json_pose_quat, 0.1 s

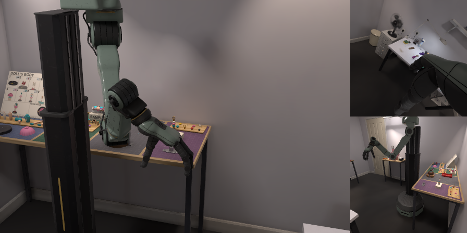R 403 -441 1111, 0 0 -100, 100 0 0, 115, tips 19 -13 148, 27 125 149, 5 126 150, -16 126 145. Base. Camera 555 -1421 1637, -12 93 -35, 99 14 2
{"arm": {"position": [0.403, -0.441, 1.111], "rotation": [0.002, 0.708, 0.706, 0.000], "gripper": 0.115, "thumb": [0.019, -0.013, 0.148], "index": [0.027, 0.125, 0.149], "middle": [0.005, 0.126, 0.150], "ring": [-0.016, 0.126, 0.145]}, "base": [0.000, 0.000, 0.000]}

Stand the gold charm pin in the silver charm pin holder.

{"arm": {"position": [0.402, -0.441, 1.111], "index": [0.025, 0.125, 0.149], "middle": [0.005, 0.111, 0.150], "ring": [-0.016, 0.120, 0.146]}}
